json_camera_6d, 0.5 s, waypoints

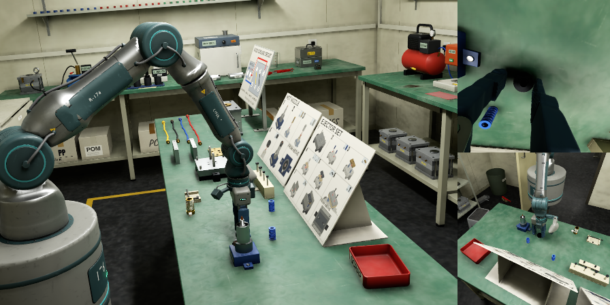R 35 223 1491, 5 92 38, -17 -37 91, 49. Base. Camera 684, -7 -95 -30
{"arm": {"position": [0.035, 0.223, 1.491], "rotation": [-0.984, 0.111, -0.142, -0.173, -0.371, 0.912], "gripper": 0.049}, "base": [0.000, 0.000, 0.000]}

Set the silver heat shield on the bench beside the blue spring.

{"arm": {"position": [0.027, 0.109, 1.439], "rotation": [-0.983, 0.113, -0.141, -0.174, -0.366, 0.914], "gripper": 0.049}, "base": [0.000, 0.000, 0.000]}
